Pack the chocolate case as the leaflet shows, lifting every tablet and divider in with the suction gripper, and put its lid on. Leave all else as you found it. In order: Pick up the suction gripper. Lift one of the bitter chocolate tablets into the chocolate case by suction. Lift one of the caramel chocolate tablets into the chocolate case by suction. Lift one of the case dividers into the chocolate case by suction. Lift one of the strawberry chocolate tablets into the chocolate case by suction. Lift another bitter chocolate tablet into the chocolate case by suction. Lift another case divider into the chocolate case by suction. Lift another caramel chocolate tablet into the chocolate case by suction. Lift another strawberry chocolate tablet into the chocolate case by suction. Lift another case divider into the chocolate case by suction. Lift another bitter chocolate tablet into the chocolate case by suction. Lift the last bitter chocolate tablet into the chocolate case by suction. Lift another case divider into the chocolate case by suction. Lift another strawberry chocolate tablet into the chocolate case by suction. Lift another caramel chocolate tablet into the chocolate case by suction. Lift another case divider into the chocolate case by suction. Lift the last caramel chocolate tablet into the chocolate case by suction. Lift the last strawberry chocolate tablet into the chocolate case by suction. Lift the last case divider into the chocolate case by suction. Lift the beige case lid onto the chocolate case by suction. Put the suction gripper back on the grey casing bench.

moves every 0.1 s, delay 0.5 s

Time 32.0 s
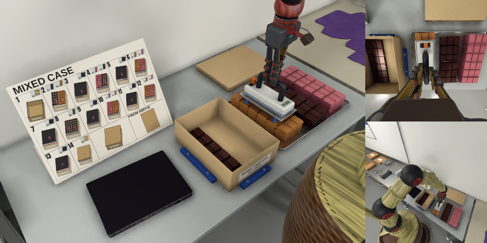C543 R572650460500600500577500564017e590498399

hold
hold
R499498500500500501500
R490500510503500503500
R480502522505500505500
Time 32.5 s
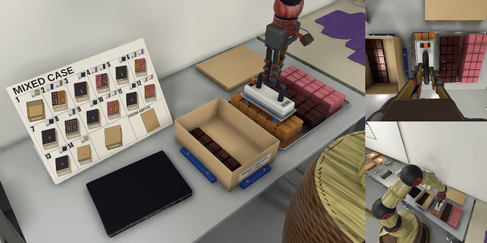C543 R572651460501600500577499564022e589498399

R473506529507500505500
R472508528507500505500
R476509518506500504500
R481508507503500503500
R489507500502500502500
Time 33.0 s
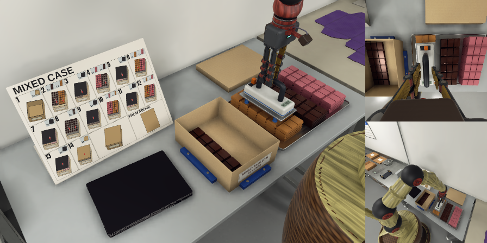C543 R568651464497600503577500564032e589499401

R495508498
R497505496
R496502495
R494502493
R494501493
